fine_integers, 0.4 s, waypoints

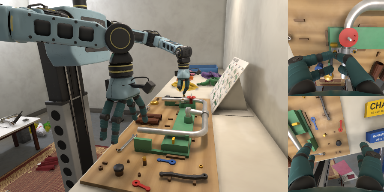R 396 -377 165, -1 0 -100, -26 -96 0, 112, tips 19 -66 131, 19 66 131, -19 66 131, -19 -66 131. L 489 225 104, 0 0 -100, -1 -100 0, 0, tips 1 -3 131, 19 -13 105, -19 -13 105, -19 13 105. Base. Camera 585 -776 364, -31 91 -26, 95 30 -6
39602,-37697,16456,-31120,4173,91,11170,1858,-6593,13112,1857,6586,13115,-1857,6575,13119,-1857,-6575,13119,48924,22537,10378,-31414,229,-29,0,112,-278,13146,1857,-1294,10527,-1857,-1265,10536,-1857,1270,10536,0,0,0

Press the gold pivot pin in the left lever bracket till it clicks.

39677,-37643,16448,-31124,4172,121,11170,1859,-6583,13117,1857,6567,13123,-1857,6567,13123,-1857,-6567,13123,48896,22719,9280,-31405,218,33,0,116,164,13294,1857,-1289,10514,-1857,-1275,10525,-1857,1280,10525,6,1,0
